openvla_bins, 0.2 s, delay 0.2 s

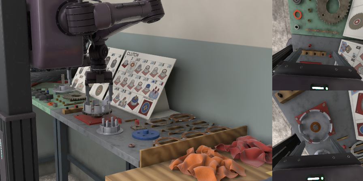R -162 36 1761, -1 98 21, 97 -5 24, 88. L -274 -48 2005, 1 98 21, 84 -12 54, 110. Base. Camera 508, 0 -98 -21

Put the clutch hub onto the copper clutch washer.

140 136 97 128 114 125 204 128 128 128 128 128 128 255 128 128 128
